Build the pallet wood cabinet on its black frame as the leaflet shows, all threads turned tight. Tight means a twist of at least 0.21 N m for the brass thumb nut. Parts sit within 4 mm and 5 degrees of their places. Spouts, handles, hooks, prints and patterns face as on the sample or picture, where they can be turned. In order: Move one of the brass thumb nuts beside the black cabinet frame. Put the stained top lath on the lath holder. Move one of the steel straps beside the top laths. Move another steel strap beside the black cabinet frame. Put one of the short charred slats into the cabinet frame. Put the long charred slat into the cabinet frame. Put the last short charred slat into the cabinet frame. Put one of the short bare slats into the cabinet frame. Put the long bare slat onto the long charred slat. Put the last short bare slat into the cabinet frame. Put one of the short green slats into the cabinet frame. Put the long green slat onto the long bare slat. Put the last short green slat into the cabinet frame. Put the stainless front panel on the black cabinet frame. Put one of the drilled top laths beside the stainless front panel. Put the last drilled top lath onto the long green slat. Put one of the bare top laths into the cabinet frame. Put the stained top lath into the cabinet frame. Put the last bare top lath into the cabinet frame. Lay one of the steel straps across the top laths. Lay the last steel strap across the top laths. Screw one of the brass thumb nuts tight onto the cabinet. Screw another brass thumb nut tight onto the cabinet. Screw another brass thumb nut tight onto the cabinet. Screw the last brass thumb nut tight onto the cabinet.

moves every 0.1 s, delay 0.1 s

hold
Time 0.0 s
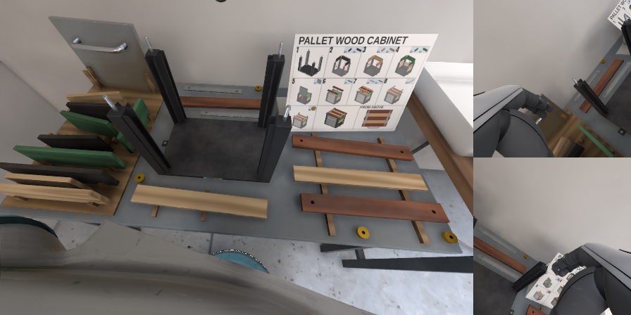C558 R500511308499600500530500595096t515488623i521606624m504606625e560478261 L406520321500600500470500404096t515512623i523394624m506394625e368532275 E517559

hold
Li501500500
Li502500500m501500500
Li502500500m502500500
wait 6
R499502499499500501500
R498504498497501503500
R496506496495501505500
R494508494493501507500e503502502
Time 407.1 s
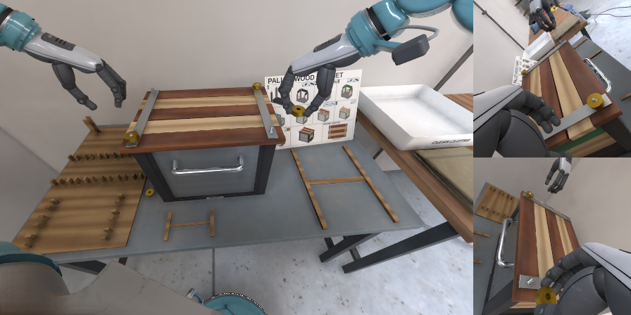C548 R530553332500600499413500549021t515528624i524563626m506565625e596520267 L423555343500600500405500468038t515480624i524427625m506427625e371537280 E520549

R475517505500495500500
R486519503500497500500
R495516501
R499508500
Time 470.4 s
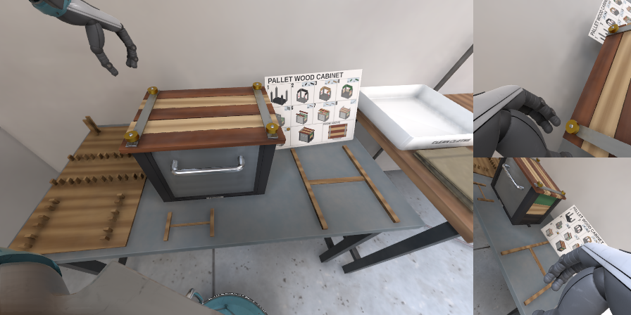C548 R627555262501600499452501588039t515520624i524574625m506574626e624537182 L427546367499600500458500409038t515479624i523427626m506426625e380534297 E520549

L499509496
hold
hold
hold
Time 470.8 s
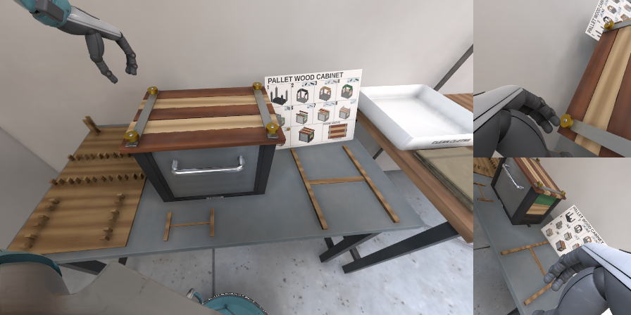C548 R627555262501600499452501588039t515520624i524574625m506574626e624537182 L426549366499600500458500409038t515479624i523427626m506426625e378535293 E520549

hold
hold
hold
hold
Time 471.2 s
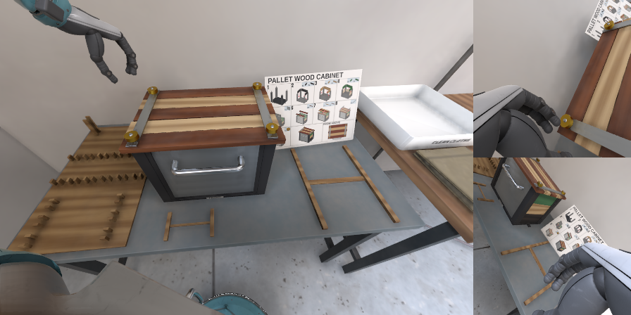C548 R627555262501600499452501588039t515520624i524574625m506574626e624537182 L426549366499600500458500409038t515479624i523427626m506426625e378535294 E520549

hold
hold
hold
hold
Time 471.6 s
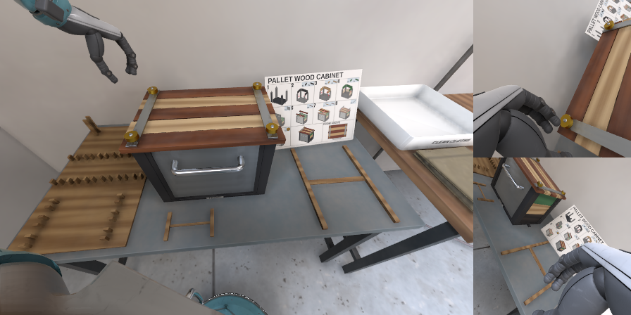C548 R627555262501600499452501588039t515520624i524574625m506574626e624537182 L426549366499600500458500409038t515479624i523427626m506426625e378535294 E520549

done
